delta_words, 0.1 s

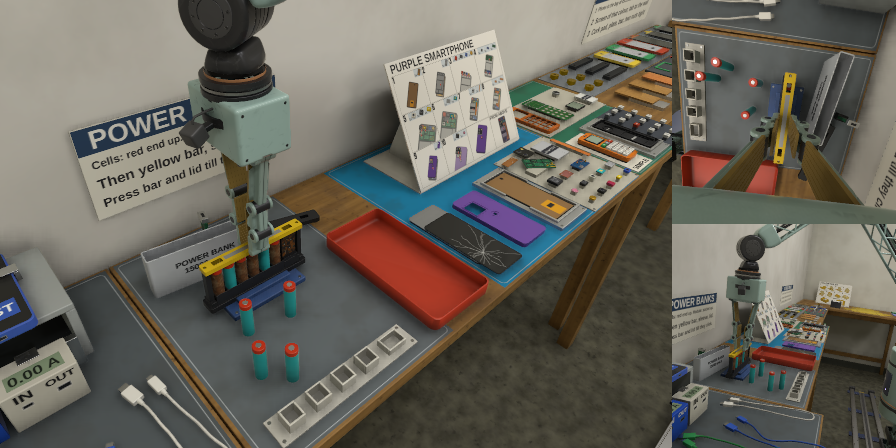R -118 485 592, 0 100 0, -66 0 75, 18. Camera 597, 2 61 79, 100 -3 0

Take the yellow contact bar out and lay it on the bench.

R up 17 tipaway 0 close 18
